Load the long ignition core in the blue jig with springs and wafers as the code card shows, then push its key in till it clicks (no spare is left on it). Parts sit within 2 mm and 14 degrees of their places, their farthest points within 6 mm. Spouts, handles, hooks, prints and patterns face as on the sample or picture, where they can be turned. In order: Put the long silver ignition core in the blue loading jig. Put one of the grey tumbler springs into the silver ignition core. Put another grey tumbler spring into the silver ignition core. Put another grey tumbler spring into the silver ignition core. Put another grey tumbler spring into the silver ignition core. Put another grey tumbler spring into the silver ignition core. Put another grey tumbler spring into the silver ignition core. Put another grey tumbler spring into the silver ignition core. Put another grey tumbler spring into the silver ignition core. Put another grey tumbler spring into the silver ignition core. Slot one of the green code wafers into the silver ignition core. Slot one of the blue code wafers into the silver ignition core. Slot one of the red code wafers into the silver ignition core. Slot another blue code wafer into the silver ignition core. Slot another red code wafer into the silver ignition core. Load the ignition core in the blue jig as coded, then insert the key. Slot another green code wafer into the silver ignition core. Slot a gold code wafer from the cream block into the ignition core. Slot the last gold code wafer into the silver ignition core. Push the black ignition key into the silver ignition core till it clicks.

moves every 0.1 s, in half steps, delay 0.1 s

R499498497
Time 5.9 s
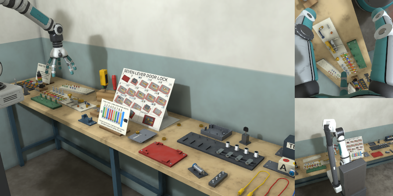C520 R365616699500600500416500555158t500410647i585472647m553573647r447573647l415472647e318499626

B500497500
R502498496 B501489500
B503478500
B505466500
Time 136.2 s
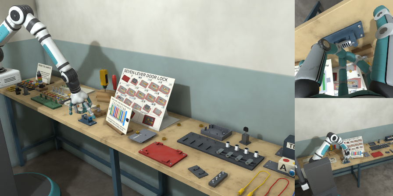C520 R402671657518596519551474582000t500495632i589471645m506506633r493504633l400467640e333528664

R501514503
hold
R497498501
hold
hold
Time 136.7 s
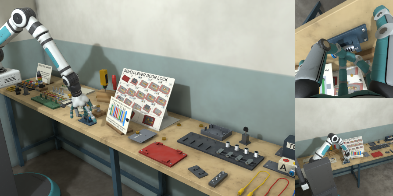C520 R403675657518597519551475582000t500495632i589471645m506506633r493505633l400467640e335531664

hold
R497498503
Rt500509493m489489486r513490485
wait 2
R497502501m491490489
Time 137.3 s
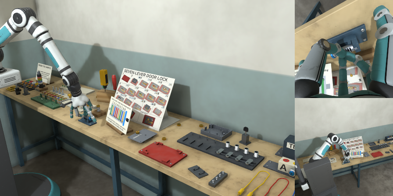C520 R403675657518597519551475582000t500495632i589471645m506506632r494505633l400467640e335531664

R499506502
R499506502
R501504503
R499506502
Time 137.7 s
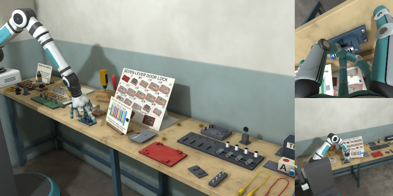C520 R403676658518597519551475582000t500495632i589471645m506506632r494505633l400467640e336531664

R499504502
Rr512489484
hold
hold
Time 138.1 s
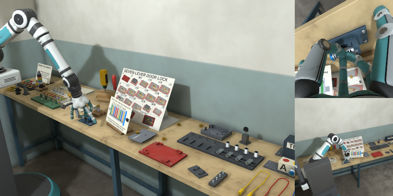C520 R403677658518597519551475583000t500495632i589471645m506506632r494505633l400467640e336532664

hold
hold
hold
hold
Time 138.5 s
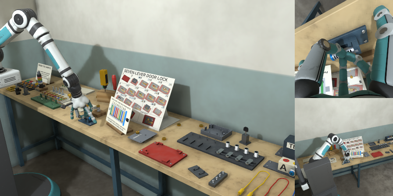C520 R403677658518597519550475583000t500495632i589471645m506506632r494505633l400467640e336532664

R500500500
hold
Rt500508494r511488484
R500498500t500506496m493492492r509490488
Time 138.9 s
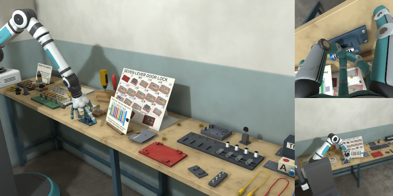C520 R403677658518597519550475583000t500495632i589471645m506506632r494505633l400467640e336532664

Rt500502498m497497497r503497496
Rt500500499m500501500r500501500
Rt500499500
Rt500499500m501501500r499501500
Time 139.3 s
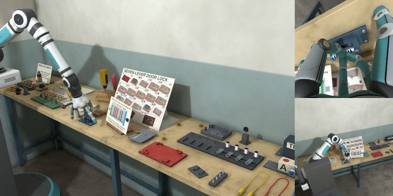C520 R403677658518597519551475582000t500494632i589471645m506506632r494505633l400467640e336532664

Rt500498500m501502500r499502500
Rt500495500i508498496m502503500r498504500l496499497
Ri513496492r499504500l493498495
Ri516495490l493498495
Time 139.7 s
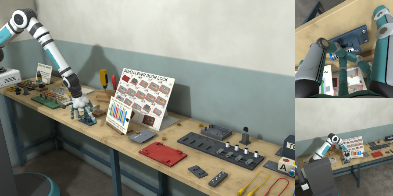C520 R403677658518597519551475582003t500492632i590470645m507508632r493507632l400467640e336532664

Rt500498500i513496491m500501500l493498494
R498496499i509497493l495498495
R499486497i507498494r501500500
R500476494i505498496l497499497
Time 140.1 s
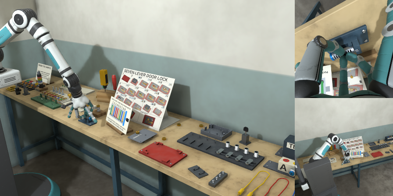C520 R403676658518597519551475582008t500488632i607465634m508509632r492510632l394465635e336532664

R509470488
R517470485i502500498
R519474486i501500499
R513482490
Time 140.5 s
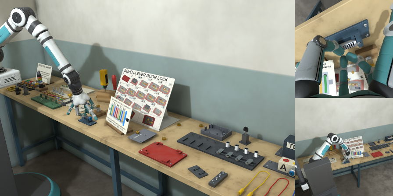C520 R405671655518597518551475582008t500488632i612463630m508509632r493510633l395466636e335530663

hold
R501496498
hold
hold
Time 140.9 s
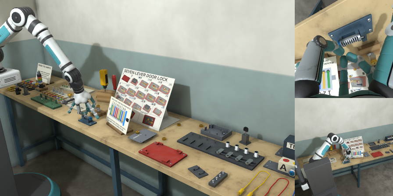C520 R407669654518597518551475582008t500488632i613463629m508509632r493510633l395466636e334530663

R496488509
R494478521
R488476540499504502500
R483482560501506503500
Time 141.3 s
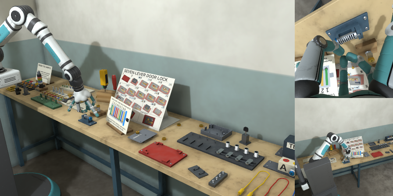C520 R407666657518597518551475582008t500488632i613463629m508509632r493510633l395466636e333528664

R476486581500510504500
R473490595500512504500
R472494603500514506500
R471496605500516506500
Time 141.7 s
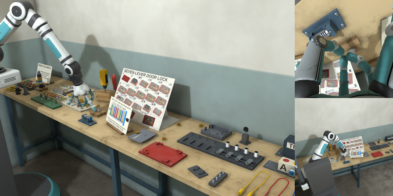C520 R402664675517597517558477578008t500488632i613463629m508509632r493510633l395466636e331522673

R470496607500518506500
R468496608500518506500
R468498606500518506500
R470498607500520506500
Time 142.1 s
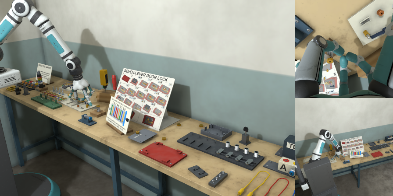C520 R395663698514598514569480570008t500488632i613463629m508509632r493510633l395466636e328519686

R470498607500520506500
R468498606500520506500
R469498604499522508500
R471498605499522508500
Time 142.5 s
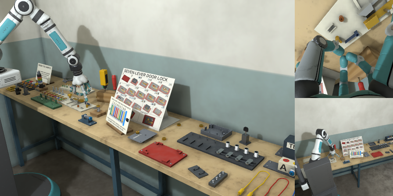C520 R389663721511599511580485559008t500488632i613463629m508509632r493510633l395466636e326518699

R470498607500522506500
R470498607498522506500
R471498605498522506500
R469498604500522506500
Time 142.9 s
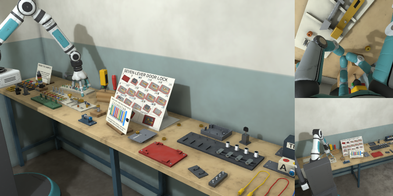C520 R383663744508599507589490545008t500488632i613463629m508509632r493510633l395466636e323519711

R469498604500522506500
R471498605498520506500
R471498605498520506500
R471500605499520504500
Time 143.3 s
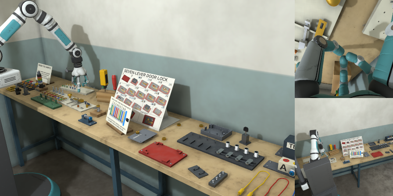C520 R377663764505600504595494532008t500488632i613463629m508509632r493510633l395466636e321523723

R471502605499518504500
R471504605499516504500
R471510600499514504500
R474516593499514504500
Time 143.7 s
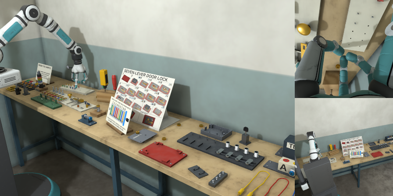C520 R370664790502600501598498517008t500488632i613463629m508509632r493510633l395466636e318530735

R478524577499512502500
R484532562500508500500
R487538542502504501500
R491538527502502501500
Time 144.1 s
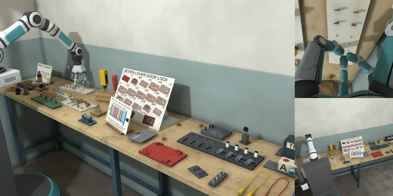C520 R366671807501600499600500510008t500488632i613463629m508509632r493510633l395466636e317540746

R497532514
R500522506
R500512500
hold
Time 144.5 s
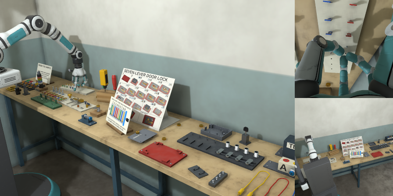C520 R365677810500600500600500509008t500488632i613463629m508509632r493510633l395466636e317547749

R499498497
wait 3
R501498496
hold
R501498496
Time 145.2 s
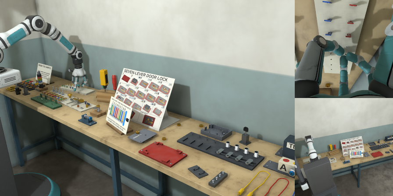C520 R365677810500600500600500509008t500488632i613463629m508509632r493510633l395466636e317547749

hold
hold
hold
R499506502
R502514505
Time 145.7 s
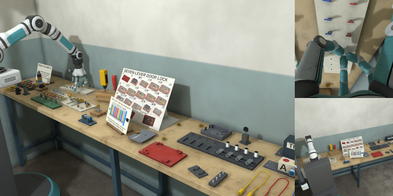C520 R365678810500600500600500509008t500488632i613463629m508509632r493510633l395466636e318547749

R501522507
R500524504
R499520502
R500514500
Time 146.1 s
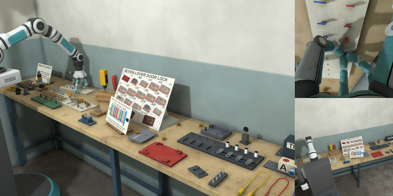C520 R365683811500600500600500509008t500488632i613463629m508509632r493510633l395466636e318551751

R501506498
Rt500500501m499501501
Rr500501501
hold
Rt500501501m499500501r501500501l492498493
Rt500504501m497497501r503497501
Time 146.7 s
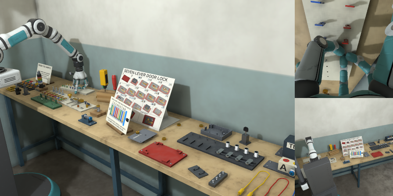C520 R366684811500600500600500509007t500488632i613463629m507509632r493509632l395466636e319553751

Rt500504500
Rt500505500m496496500r504496500
Rt500504500m495495502r505495502
Rt500504496i498501502m496497496r504497496l499499499
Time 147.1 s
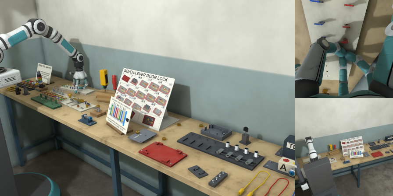C520 R366683812501600500600499509000t500493633i613463629m506506633r494505633l389464631e319553751

Rt500509490i495502504m494493491r507494491l502500502
Rt500513486i494502505m491490486r509492486l506501505
Rt500512489i494502505m491491489r509492489l508502506
R499498497t500512490i494502505m491490489r510491490l507502505
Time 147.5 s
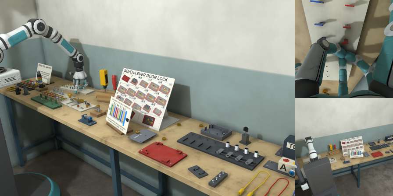C520 R366684811500600500600500509000t500494631i609465632m506506632r493504632l391464633e319553751

R499496497i494502505l506502505
R499496497t500511491i494502504m492491490r510493491l506502504
R499496497t500510491i494502504r509493491l506502504
Ri493502504
